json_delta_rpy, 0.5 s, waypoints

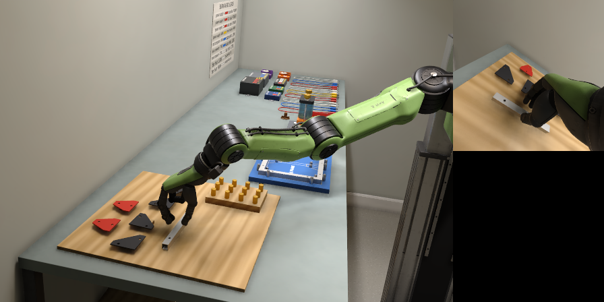R 507 -703 45, 2 1 -100, 2 -100 -1, 19, tips 15 30 124, 24 65 125, 6 64 125, -10 41 65. Base. Camera 1406 -364 592, -90 -24 -36, -28 96 7

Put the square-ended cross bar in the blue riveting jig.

{"arm": {"position": {"x": -0.2, "y": -0.3, "z": -21.4}, "thumb": {"thumb_x": 0.0, "thumb_y": -0.4, "thumb_z": 0.0}, "index": {"index_x": 0.0, "index_y": -0.1, "index_z": 0.0}, "ring": {"ring_x": 0.0, "ring_y": 0.2, "ring_z": -0.7}}, "base": {"forward": -0.1, "left": 0.0, "turn_left": 0.0}}
